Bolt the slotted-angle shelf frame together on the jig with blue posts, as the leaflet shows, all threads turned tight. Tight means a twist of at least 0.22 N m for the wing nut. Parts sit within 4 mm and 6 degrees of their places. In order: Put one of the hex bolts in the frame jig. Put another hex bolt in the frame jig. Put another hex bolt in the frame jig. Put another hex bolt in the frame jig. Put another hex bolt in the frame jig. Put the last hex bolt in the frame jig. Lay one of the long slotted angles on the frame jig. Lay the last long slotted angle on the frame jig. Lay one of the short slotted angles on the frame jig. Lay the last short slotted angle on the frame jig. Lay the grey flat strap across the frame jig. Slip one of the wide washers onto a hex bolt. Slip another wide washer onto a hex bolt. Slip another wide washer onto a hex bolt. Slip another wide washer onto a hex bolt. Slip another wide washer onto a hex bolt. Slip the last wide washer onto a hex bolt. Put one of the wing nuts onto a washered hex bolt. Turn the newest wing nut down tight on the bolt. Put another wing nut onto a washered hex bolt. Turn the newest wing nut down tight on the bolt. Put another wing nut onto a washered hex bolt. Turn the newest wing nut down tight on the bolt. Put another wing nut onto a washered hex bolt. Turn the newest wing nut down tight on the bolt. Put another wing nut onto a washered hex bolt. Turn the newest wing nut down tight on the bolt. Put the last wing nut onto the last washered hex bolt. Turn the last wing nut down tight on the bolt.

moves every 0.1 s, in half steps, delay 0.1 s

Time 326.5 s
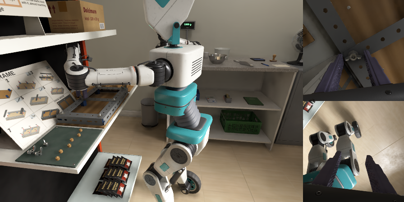C524 R532584574515596475586500551056e588546615 L399595483500600500591500459048e428547417

L500500500501390498500
L500500500500390500500e501496498
L500500500498392499500
L500498500500392500500
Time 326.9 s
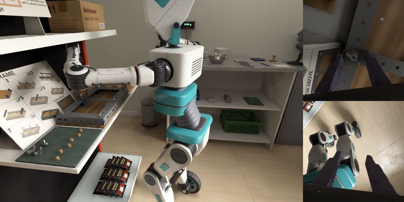C524 R532584574515596475586500551056e588546615 L399595483500600500592500539048e428547417

L500500500500390500500
L500500500501390498500e501496498
L500500500501392498500
L500500500500392500500
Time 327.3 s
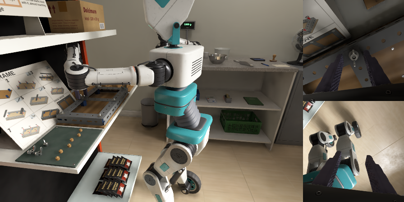C524 R532584574515596475586500551056e588546615 L399595483500600500534500594048e428546417

L500500500500390500500
L500500500500390500500
L500500500500392500500e501494498
L500500500500392500500
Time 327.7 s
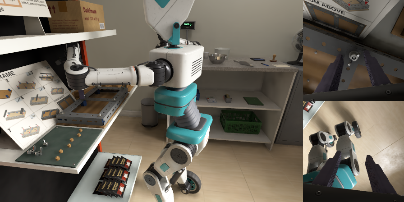C524 R532584574515596475586500551056e588546615 L399595483500600500455500589048e428547417

L500500500500390500500
L500500500501390498500
L500500500500396500460
L500500500500426500460e501492498
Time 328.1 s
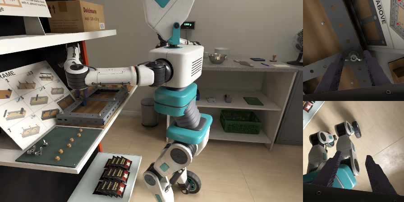C524 R532584574515596475586500551056e588546615 L399595483500600500404500528048e428546417

L500500500500458500460
L500500500500482500500
hold
L500500500500500500490
